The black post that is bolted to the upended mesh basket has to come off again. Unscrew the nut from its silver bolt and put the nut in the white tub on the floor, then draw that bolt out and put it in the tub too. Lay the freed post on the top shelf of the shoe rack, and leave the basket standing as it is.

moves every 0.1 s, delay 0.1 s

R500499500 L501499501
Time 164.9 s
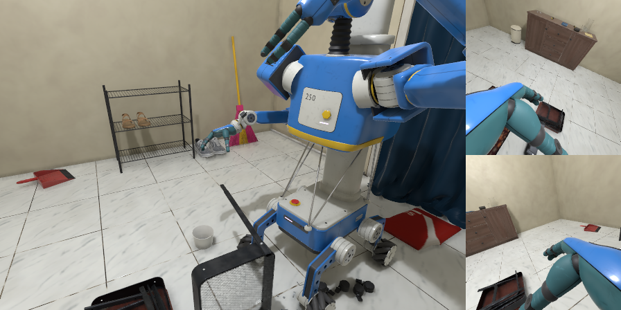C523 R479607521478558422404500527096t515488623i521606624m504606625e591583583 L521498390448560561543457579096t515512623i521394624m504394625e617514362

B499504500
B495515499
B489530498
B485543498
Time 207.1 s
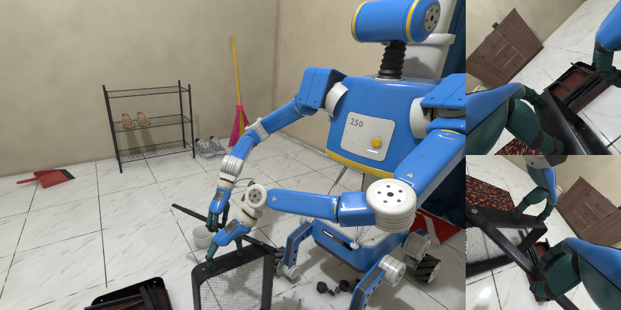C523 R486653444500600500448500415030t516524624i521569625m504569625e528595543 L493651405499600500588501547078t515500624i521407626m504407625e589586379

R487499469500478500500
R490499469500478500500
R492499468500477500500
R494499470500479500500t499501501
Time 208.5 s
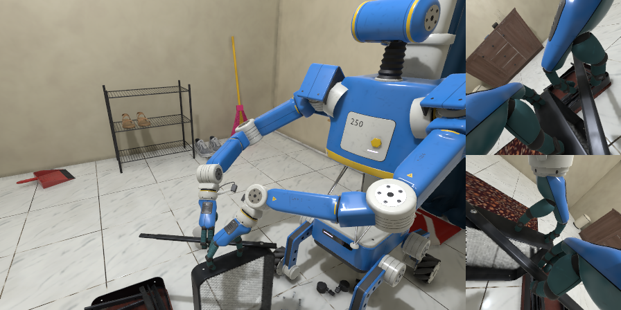C523 R480653426500600500488500401029t515524624i521569625m504569625e517590523 L493651405499600500588501547078t515500624i521407626m504407625e589586379

Rt501506499i500497500m500499500
Rt500504500i500496500m500496500
Ri500496500m500496500
Rt500498500i500496500m500496500
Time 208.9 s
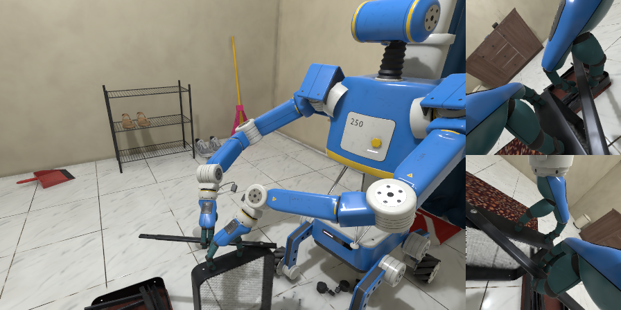C523 R480653426500600500488500401020t515529624i521565625m504566625e517590523 L493651405499600500588501547078t515500624i521407626m504407625e589586379

Rt500497500i500496500m500496500
Ri500501500m500496500
Rt500502500i500499500m500501500
Rt501509498i500496498m500500499
Rt501515497i500492498m501498499
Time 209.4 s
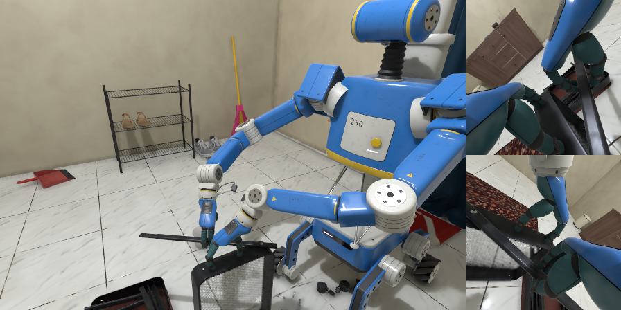C523 R480653426500600500488500401020t515527624i521563625m504562625e517590523 L493651405499600500588501547078t515500624i521407626m504407625e589586379

Rt501515496i500491497m501496499
Rt501514496i500491497
Ri499490497m500495498
Rt501514496
hold
R501499502500501500500
R502499512500508500500
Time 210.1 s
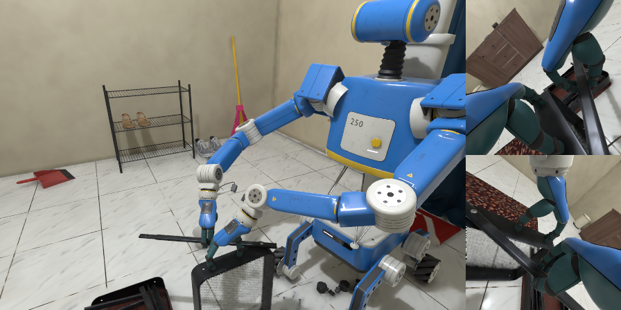C523 R480653426500600500488500401016t515531624i520561625m504562625e517590523 L493651405499600500588501547078t515500624i521407626m504407625e589586379

R505499523500516500500
R508499530500521500500
R510499530500522500500
R512499529500522500500
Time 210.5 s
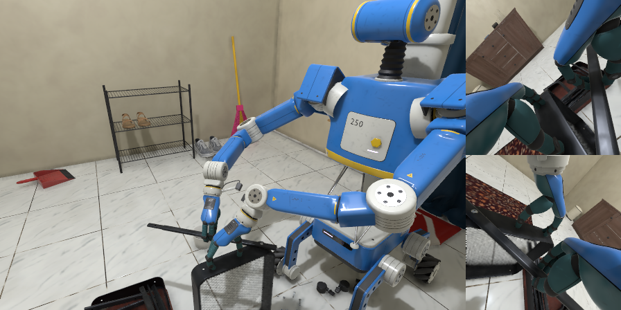C523 R481653434500600500471500404016t515531624i520561625m504562625e519590532 L493651405499600500588501547078t515500624i521407626m504407625e589586379

R514499528500521500500
R517500527500521500500
R518500525500521500500
R520499524500522500500
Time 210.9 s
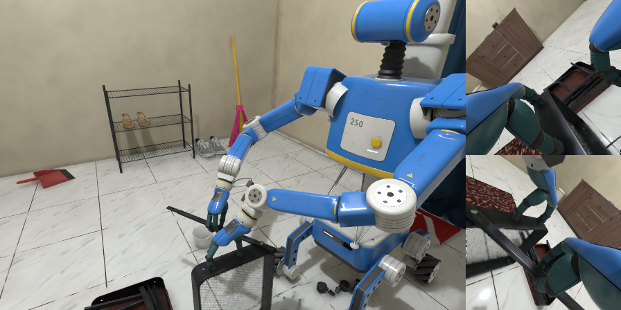C523 R487653445500600499445500416016t515531624i520561625m504562625e527593543 L493651405499600500589501547078t515500624i521407626m504407625e589586379

R522499523501522500500
R524499521501521500500
R525499519500521500500
R527499517500522500500
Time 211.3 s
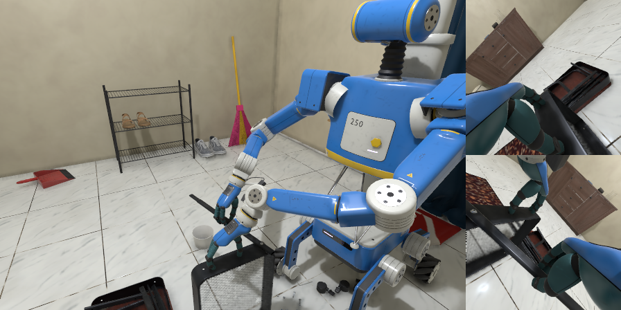C523 R495653454500600500423500436015t515531624i520561625m504562625e537598550 L493651405499600500589501547078t515500624i521407626m504407625e589586379

R528499515500522500500
R529500513501522500500
R528500511501520499500
R519499506501513499500
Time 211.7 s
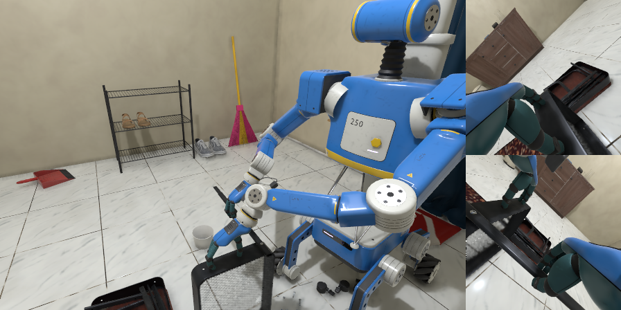C523 R505653461500600499408499461015t515531624i520561625m504562625e548605553 L493651405499600500589501547078t515500624i521407626m504407625e589586379

hold
hold
R500500499500500500500
hold
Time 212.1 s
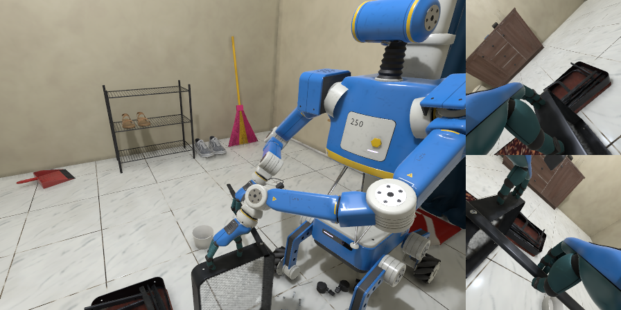C523 R510653462500600500404500472015t515531624i520561625m504562625e552609551 L493651405499600500588501547078t515500624i521407626m504407625e589586379

hold
Rt501510497i500492498m500496499
Rt500504499i500497499m500499499
Rt500499500i500501500m500501500
Rt500497500i500503500m500503500
Rt500495500i500505500m500505500
R500500500t500495500i500507500m500506500
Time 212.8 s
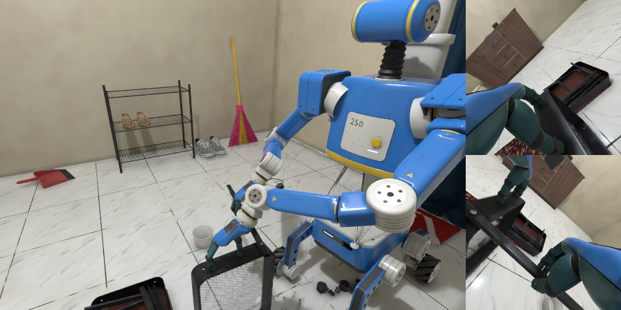C523 R510653462500600499404500472019t515529624i520563625m504563625e552609551 L493651405499600500588501547078t515500624i521407626m504407625e589586379

Ri500505500
hold
R499499499500499500500
R489499496500492500500
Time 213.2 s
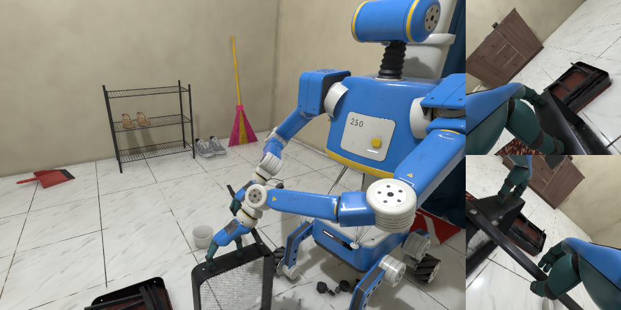C523 R510653462500600499404500472030t515524624i521569625m504569625e552609552 L493651405499600500588501547078t515500624i521407626m504407625e589586379

R478499491500484500500e476483503
R471499487500478500500
R471499485500477500500t500501500
R472499483500478500500
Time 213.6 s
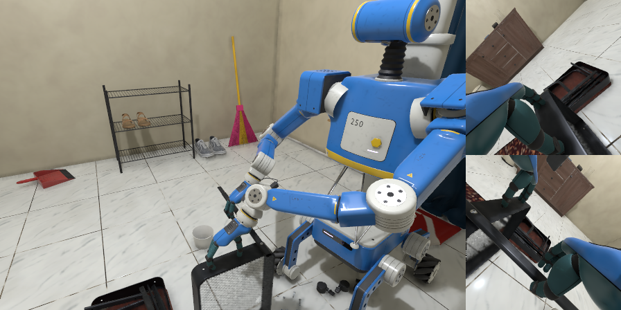C523 R503653459500600500410500456031t515524624i521569625m504569625e545603552 L493651405499600500588501547078t515500624i521407626m504407625e589586379

R473499481500478500500
R475499478500478500500
R477499477500478500500
R479499475499478500500
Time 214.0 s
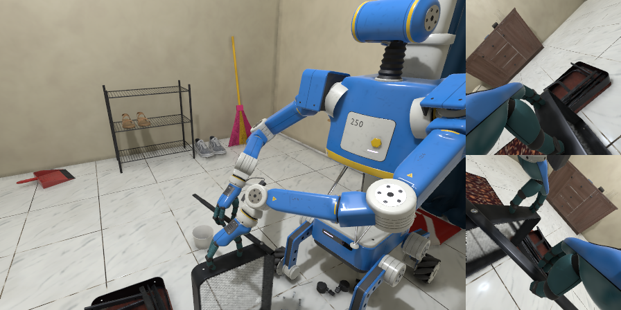C523 R493653452500600500428500431030t515524624i521569625m504569625e534597549 L493651405499600500588501547078t515500624i521407626m504407625e589586379

R480499474499478500500
R483499472499478500500
R485498471500478500500
R487498470500478500500t501501500
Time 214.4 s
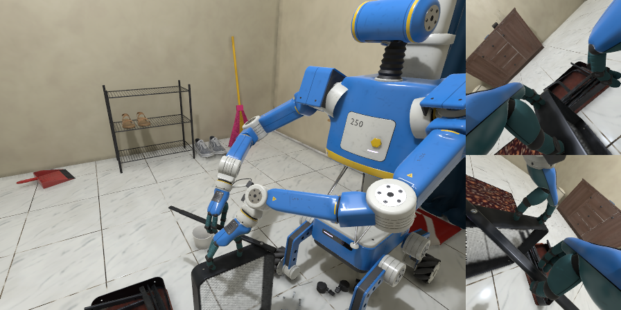C523 R485653442500600500451500413030t515524624i521569625m504569625e524591540 L493651405499600500588501547078t515500624i521407626m504407625e589586379

R489499469500478500500
R492499468500477500500
R495499470500479501500
hold
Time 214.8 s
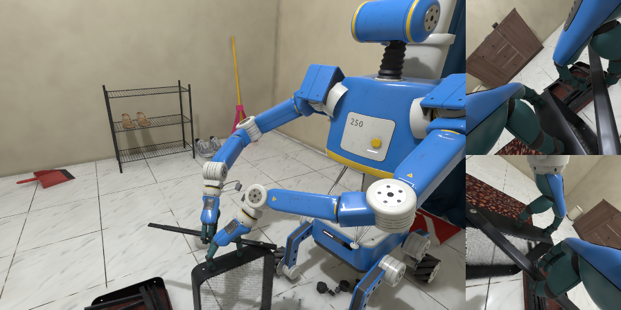C523 R481653430501600500479500402030t515524624i521569625m504569625e517589527 L493651405499600500588501547078t515500624i521407626m504407625e589586379

R500500496500497500500t500501500
R500500503
hold
R500499501500501500500t499500500
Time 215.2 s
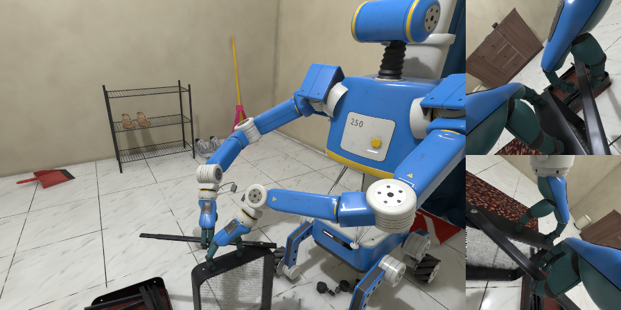C523 R480653426500600500489500401029t516525624i521569625m504569625e516588523 L493651405499600500588501547078t515500624i521407626m504407625e589586379

hold
R501500500
hold
Rt500505500i501490500m500490500
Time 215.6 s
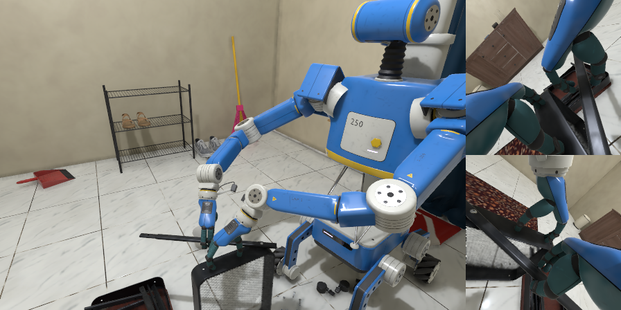C523 R480653427500600500488500401029t515525624i521569625m504569625e516588523 L493651405499600500588501547078t515500624i521407626m504407625e589586379

R500499500
Ri500495500m500496500
Rt500505500i500497500m500497500
Rt501505499i499497499m500499500
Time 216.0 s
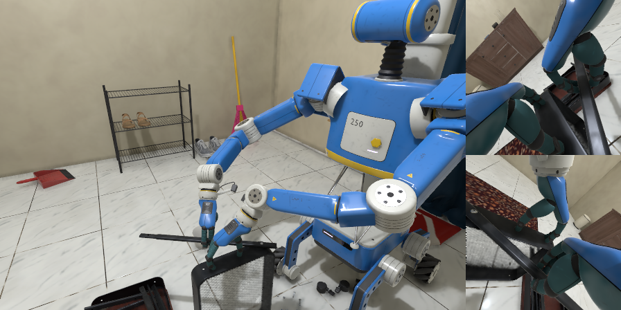C523 R480653427500600500488500401019t515528625i521562626m504562625e516588523 L493651405499600500588501547078t515500624i521407626m504407625e589586379

Rt501510497i500492498m500496499
Rt501515495i499489496m500495498
hold
Rt501516495i499489496m500494497
Rm500494498
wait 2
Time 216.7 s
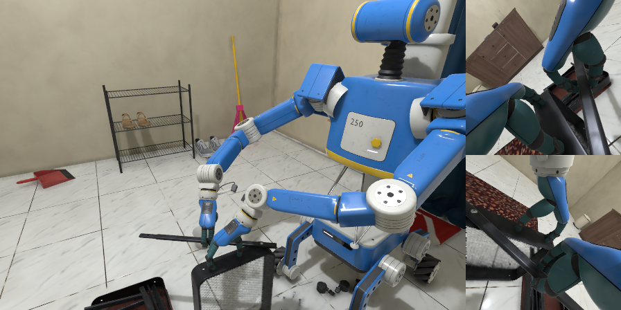C523 R480653427500600500488500401015t515530624i521560625m504561625e516589523 L493651405499600500588501547078t515500624i521407626m504407625e589586379

R501499506500504500500
R503499517500512500500
R506499527500519500500
R509499531500522500500
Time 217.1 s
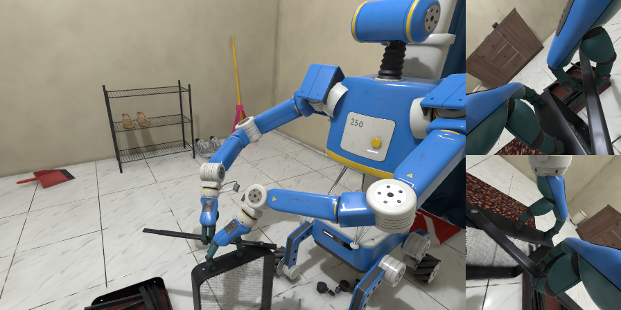C523 R481653431500600500479500402015t515530624i521560625m504561625e517588526 L493651405499600500589501547078t515500624i521407626m504407625e589586379

R512499530500522500500
R513499528500522500500
R516499527500522500500
R517499526500521500500
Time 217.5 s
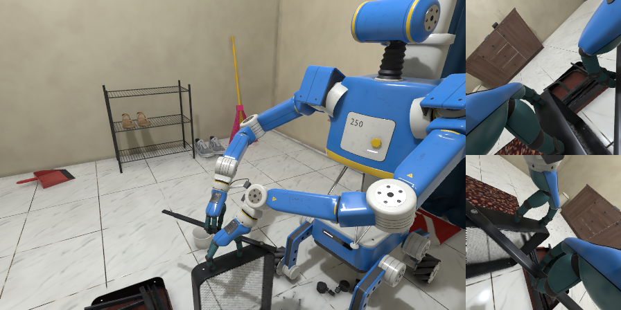C523 R485653442500600500451499413015t515530624i521560625m504561625e522590540 L493651405499600500589501547078t515500624i521407626m504407625e589586379

R520500525500521499500
R521500524501521499500
R523500522501522500500
R524499520500522500500
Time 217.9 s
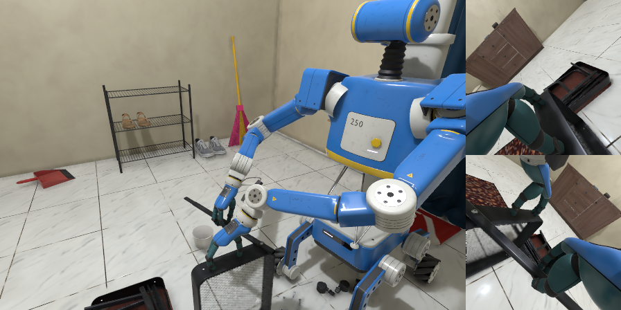C523 R493653452500600500428500430015t515530624i521560625m504561625e531594549 L493651405499600500589501547078t515500624i521407626m504407625e589586379

R526499518500522500500
R527499516500521500500
R529499514501522500500
R529499512501521500500e523518498
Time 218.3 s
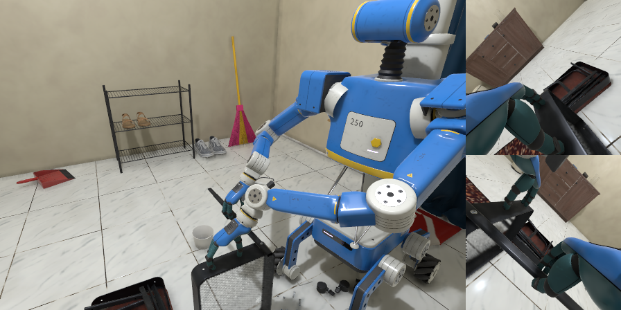C523 R504653460500600499409499458015t515530624i521560625m504561625e544602553 L493651405499600500589501547078t515500624i521407626m504407625e589586379

R524499509501517500500e517514497
hold
R504499501500503500500
hold
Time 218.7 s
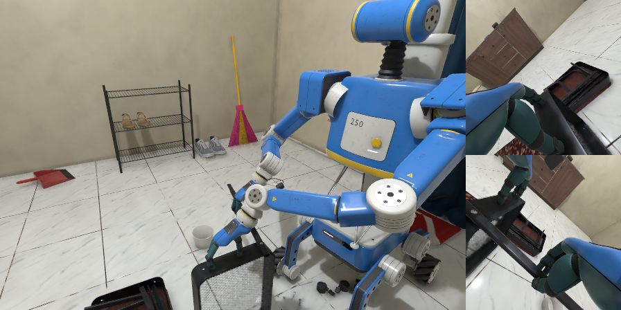C523 R510653462499600500404499472015t515530624i521560625m504561625e549606553 L493651405499600500589501547078t515500624i521407626m504407625e589586379

R501499499
Rt500511497i500492498m501496498
R500500499t500504499i500497499m500498499
Rt500499500i500501500m500501500
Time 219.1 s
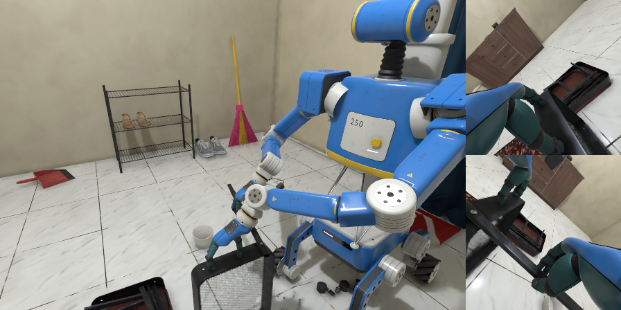C523 R510653462500600499404499472016t515530624i521561625m504561625e549606552 L493651405499600500589501547078t515500624i521407626m504407625e589586379

Rt500497500i500503500m500503500
Rt500496500i500504500m500504500
hold
Rt500499500i500504500m500504500
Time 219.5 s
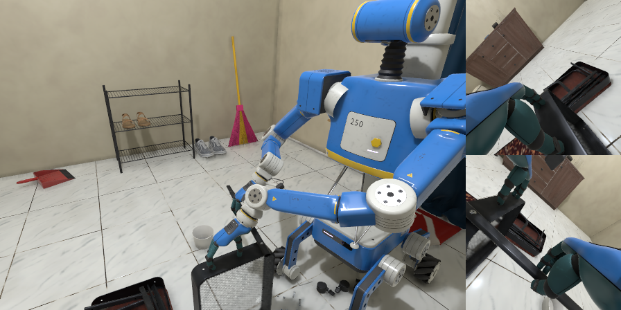C523 R510653462500600499404499472022t515526624i521564625m504564625e549606552 L493651405499600500589501547078t515500624i521407626m504407625e589586379

hold
R501500500
R501504500
R501507500
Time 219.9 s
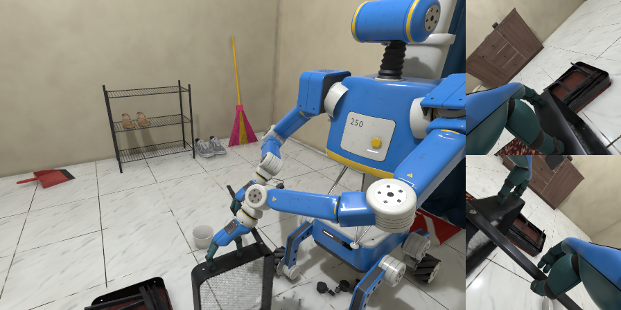C523 R510653462500600499404499472026t515526624i521567625m504567625e549606552 L493651405499600500589501547078t515500624i521407626m504407625e589586379

R500506500
hold
hold
hold
R500502500t500506500i500495500m500495500
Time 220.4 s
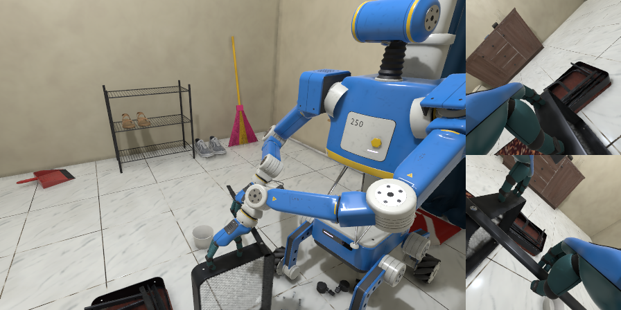C523 R510655462500600499404499472026t515526624i521567625m504567625e550607552 L493651405499600500589501547078t515500624i521407626m504407625e589586379

R501505500
R503505500501502499500i500494500m500495500
R506502501501504499500t500504500i500494500m500495500
R507500501500505500500t500504500m500495500
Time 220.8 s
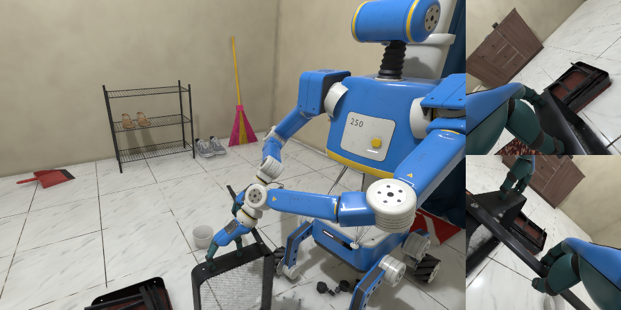C523 R511656462500600500404500474015t515531624i521562626m504562625e550607552 L493651405499600500588501547078t515500624i521407626m504407625e589586379

R507500502500505500500t500504500
R505499501t501505499i500495499m500498499
Rt501510497i500492497m500497498
Rt500501500i500500499m501500500
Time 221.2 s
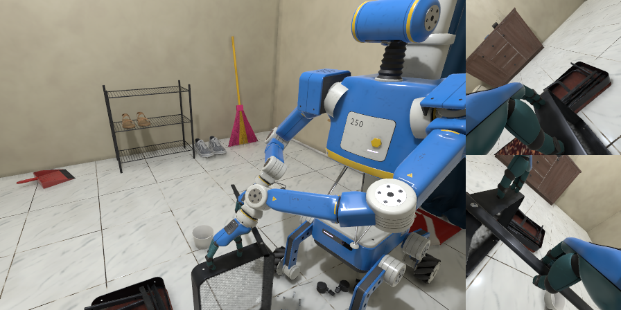C523 R513657463500600500402500479006t515536624i521557625m504558625e552609551 L493651405499600500589501547078t515500624i521407626m504407625e589586379

Rt500499501i500502500m500500501
Rt500499500i500499500m500501501
R500500500t501505498i500495499m500499499
R501501500500501500500t500504498i500495499m500499499
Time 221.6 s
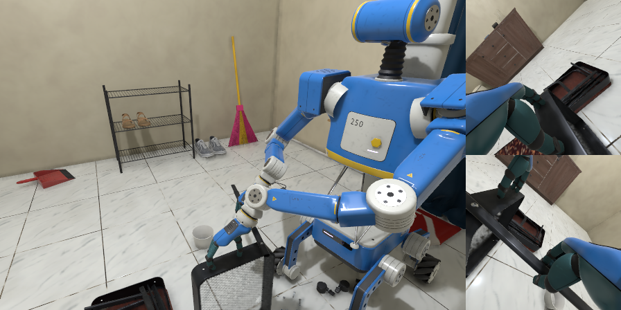C523 R513657463500600500402500479006t515536624i521557625m504558625e553609551 L493651405499600500588501547078t515500624i521407626m504407625e589586379

R492502497500495500500
R475501491500482500500
R457500482500468500500t500504499i499497499m500499500
R449499472500460500500t501504499e447463494
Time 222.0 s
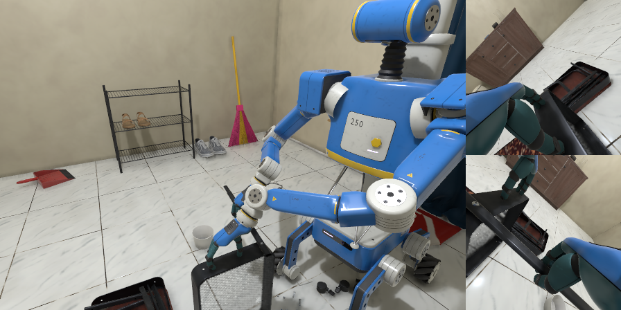C523 R507658461500600500406500465002t515538623i521554624m504557624e550607552 L493651405499600500588501547078t515500624i521407626m504407625e589586379

R446498461500454500500
R450497452499452500500
R458496446499453500500t500501500i500499500
R467496444498456500500m500501500
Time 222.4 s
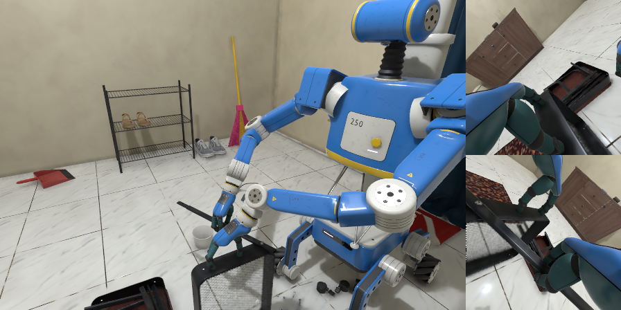C523 R488658446500600501443501418000t516540623i521554624m504556624e528593545 L493651405499600500588501547078t515500624i521407626m504407625e589586379

R477496444499460500500t500499500
R486496449499465500500t500499501i500499500
R493495460499474500500t500499501i501500500
R498493483499488500500
